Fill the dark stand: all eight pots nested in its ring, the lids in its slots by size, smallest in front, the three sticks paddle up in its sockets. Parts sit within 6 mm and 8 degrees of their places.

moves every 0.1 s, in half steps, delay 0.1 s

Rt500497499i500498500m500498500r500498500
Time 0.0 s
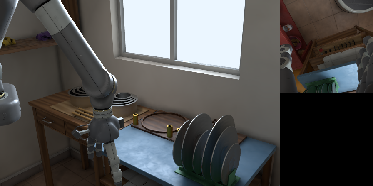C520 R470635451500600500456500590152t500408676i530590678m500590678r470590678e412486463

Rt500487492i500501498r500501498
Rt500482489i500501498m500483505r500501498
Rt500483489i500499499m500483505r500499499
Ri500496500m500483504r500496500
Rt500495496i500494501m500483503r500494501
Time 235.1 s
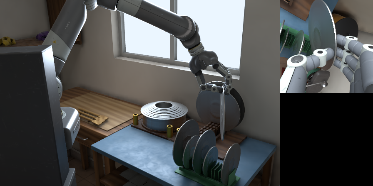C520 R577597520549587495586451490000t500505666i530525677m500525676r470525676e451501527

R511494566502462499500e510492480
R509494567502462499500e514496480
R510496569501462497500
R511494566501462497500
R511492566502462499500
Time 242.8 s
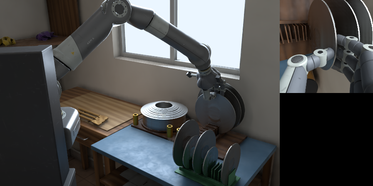C520 R586625572535585540556447564000t500505666i530526677m500526676r470525676e478518521

Rt500488507i500499500m500499500r500499500
Ri500499500m500499500r500499500
Rt500488507i500499500m500499500r500499500
Rt500488506i500501500m500501500r500501500
Rt500490503i500501500m500501500r500501500
R500500500t500492502
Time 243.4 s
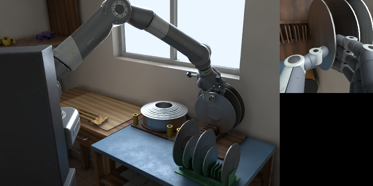C520 R586625572535585539556447564013t500489675i530526677m500526676r470525676e478518521

Rt500493501
Rt500493501
Rt500494501
Rt500496500
hold
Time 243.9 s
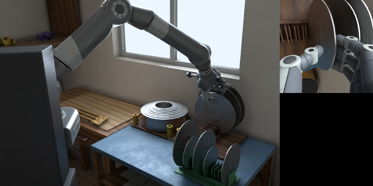C520 R586625572535585539556447564022t500480676i530526677m500526676r470526676e478519521

hold
R500486500
R500468500
R500448500
R497438499
R492436490e475472496
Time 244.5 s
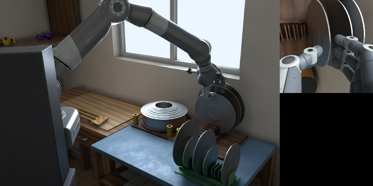C520 R586615572535585540556447564023t500479676i530526677m500526676r470526676e475515520

R485446482501502502500e472470493
R483468481501510502500e470474500
R483490483501522502500
R477504476501532502500
R468506465498536501500
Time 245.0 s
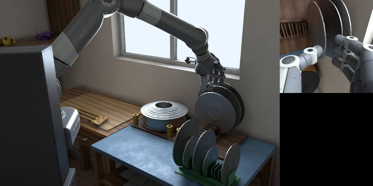C520 R582608567538585536563447557023t500479676i530526677m500526676r470526676e466508521

R461508456498538501500
R461510455498538501500
R461512455499538503500
R461512455499538503500
R463510456498538501500
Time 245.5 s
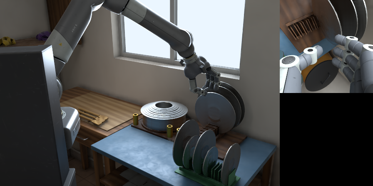C520 R572610555547586520580448531023t500479676i530526677m500526676r470526676e453502526

R463512456498538501500
R461514456499538503500
R461514455499538503500
R462512454499538503500
R463512456497538503500
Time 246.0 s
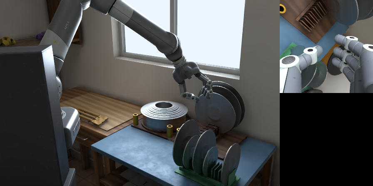C520 R561614542550586503586450500023t500479676i530526677m500526676r470526676e441503536

R463512456497538503500
R463512456498538501500
R463510456498538501500
R463512456499538503500
R463512456499538503500
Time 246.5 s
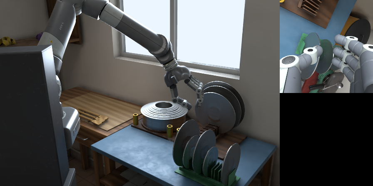C520 R551616529547587485582451470023t500479676i530526677m500526676r470526676e431510548

R463512456497538503500
R466512457497536503500e480546545
R470510462498532501500
R477508472498524501500
R485506482499516503500
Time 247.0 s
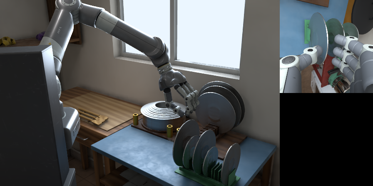C520 R542619518538587470568451445023t500479676i530526677m500526676r470526676e426519557

R495502491
hold
R500500500500500500500
hold
Rt500507499i500507501m500508502r500508502
Rt500513495
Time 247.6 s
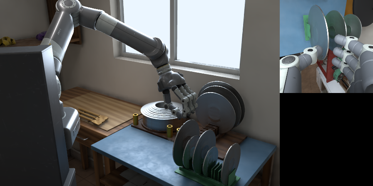C520 R540620516536588468566452442024t500480676i530527677m500527677r470527677e427520558

Rt500513494i500507501m500508501r500508501
Rt500513494i500507501m500506501r500506501
Rt500511494i500506500m500506500r500506500
Rt500510496i500506500m500506500r500506500
Rt500509496i500506500m500505500r500505500
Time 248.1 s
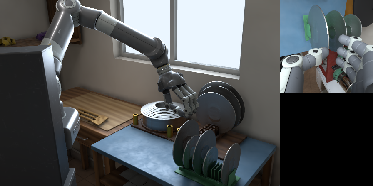C520 R540620516536588468566452442017t500497668i530537678m500538678r470537678e427520558

Rt500508497i500506500m500505500r500506500
Rt500507497i500505500m500505500
hold
Rm500502500
Rr500501500
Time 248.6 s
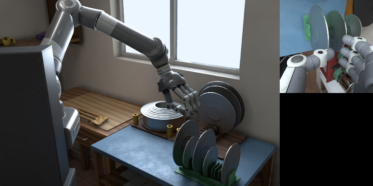C520 R540620516536588468566452442013t500507664i530544678m500544678r470544678e427520558

hold
R499502498
R497510499
R497522499
R499534498
R499540498
R501538497
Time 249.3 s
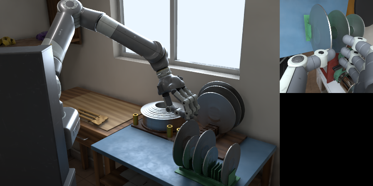C520 R540626516536588468566452442013t500507664i530544678m500544678r470544678e429523559

R503532497
R505522496
R506516494
hold
hold
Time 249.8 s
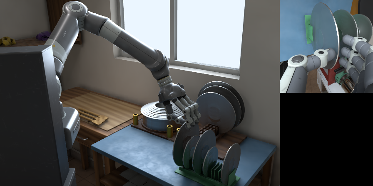C520 R541633514536588468566452442013t500507664i530544678m500544678r470544678e433525560

hold
Ri500494500m500494500r500494500
Ri500497501m500497501r500497501
Ri500492499m500492499r500492499
R500500500i500492499m500492499r500492499
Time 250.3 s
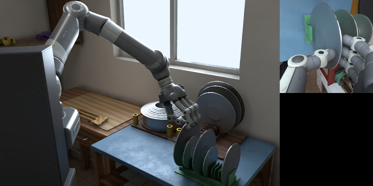C520 R541633514536588468566452442010t500507664i530540678m500541679r470541679e433524560

Ri500492499m500492499r500492499
Ri500493499m500493499r500493499
Ri500493499m500493499r500493499
Ri500494499m500493499r500493499
Ri500494499m500494499r500494499
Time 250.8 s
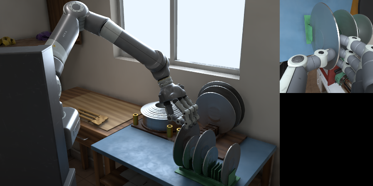C520 R541633514536588468566452442000t500507664i530529677m500529677r470529677e433524560

Ri500494498m500493498r500493498
Ri500494499m500493498r500493498
hold
Rt500502500
R500500500t500503500
R500498500
R500494500
R498488501
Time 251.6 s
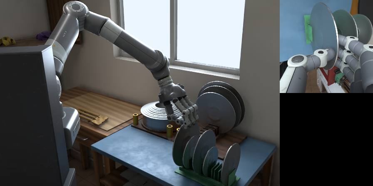C520 R541632514536588468566452442000t500507665i530527677m500526677r470526676e432524559

R499474503
R499462503
R499446503
R501430502
R503418508
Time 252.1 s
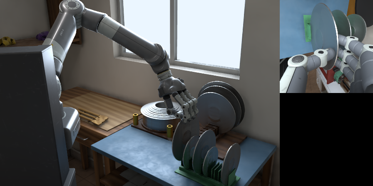C520 R541620515536588468566452442000t500507665i530527677m500526677r470526676e427520557

R506414511500498500500
R512420515500494500500
R514430516498490501500
R518444521497484499500
R519460525499478498500
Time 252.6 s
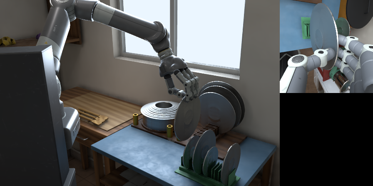C520 R544601519538588470569452446000t500507665i530527677m500526677r470526676e423512552

R520474527500470500500
R523484528500466500500e505468466
R526494531501464497500e510470467
R527498533501464497500e516468460
R527500535501464497500
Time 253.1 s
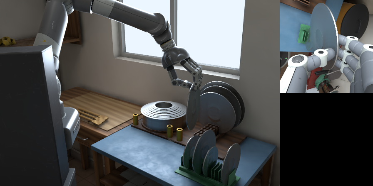C520 R550596527546587483581451469000t500507665i530527677m500526677r470526676e425504543

R530502538501462497500
R531502540501462497500
R531502540501462497500
R531502540502462499500
R531502540502462499500
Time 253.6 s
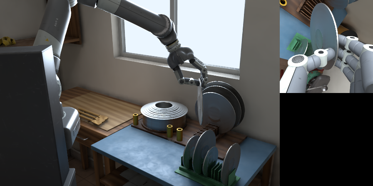C520 R559597539550587502587450503000t500507665i530527677m500526677r470526676e434498531

R533502539501462497500
R533502539501462497500
R531504540502462499500
R534504541502462499500
R533504539501464497500
